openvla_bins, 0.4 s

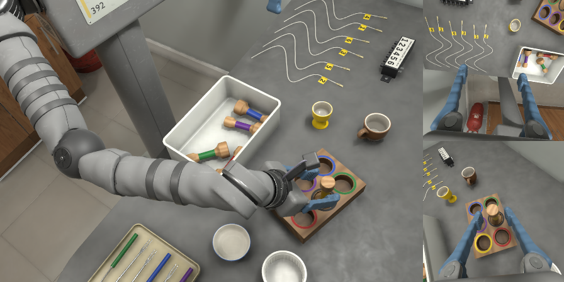R 227 96 804, 73 6 68, 45 71 -55, 54. L 179 -340 868, 14 55 82, -62 70 -36, 124. Camera 860, -14 -55 -82

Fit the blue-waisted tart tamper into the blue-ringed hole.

105 93 131 143 111 172 52 128 128 128 128 128 128 255
